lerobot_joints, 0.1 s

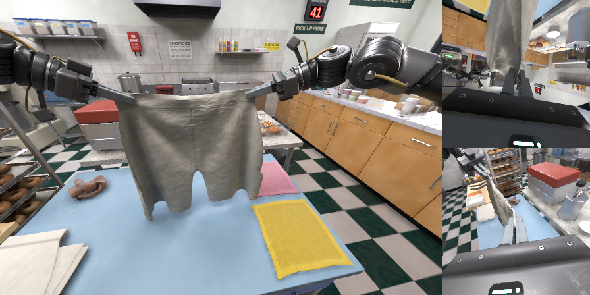R joints 130 56 -104 101 -25 34 -78, 570 -192 1346, 36 87 -34, 93 -36 8, 3. L joints 131 47 -100 99 -35 30 105, 573 142 1347, 37 -80 -47, 92 38 8, 9. Torso joints 722. Base. Head -11 32. Camera 138 -17 1441, 83 -17 -52, -20 -98 0
{"right_j1.pos": 130.4, "right_j2.pos": 55.5, "right_j3.pos": -104.4, "right_j4.pos": 100.7, "right_j5.pos": -24.7, "right_j6.pos": 33.6, "right_j7.pos": -78.0, "right_grip.pos": 3, "left_j1.pos": 131.5, "left_j2.pos": 46.8, "left_j3.pos": -100.4, "left_j4.pos": 99.3, "left_j5.pos": -34.9, "left_j6.pos": 29.9, "left_j7.pos": 105.0, "left_grip.pos": 8, "t1.pos": 722.1, "forward.pos": 0.0, "left.pos": 0.0, "turn_left.pos": 0.0, "pan.pos": -11.5, "tilt.pos": 31.6}

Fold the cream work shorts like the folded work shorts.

{"right_j1.pos": 129.1, "right_j2.pos": 52.2, "right_j3.pos": -104.2, "right_j4.pos": 98.8, "right_j5.pos": -23.9, "right_j6.pos": 30.2, "right_j7.pos": -78.4, "right_grip.pos": 0, "left_j1.pos": 131.1, "left_j2.pos": 46.5, "left_j3.pos": -101.5, "left_j4.pos": 95.1, "left_j5.pos": -35.6, "left_j6.pos": 30.7, "left_j7.pos": 100.9, "left_grip.pos": 0, "t1.pos": 722.1, "forward.pos": 0.0, "left.pos": 0.0, "turn_left.pos": 0.0, "pan.pos": -11.4, "tilt.pos": 31.6}
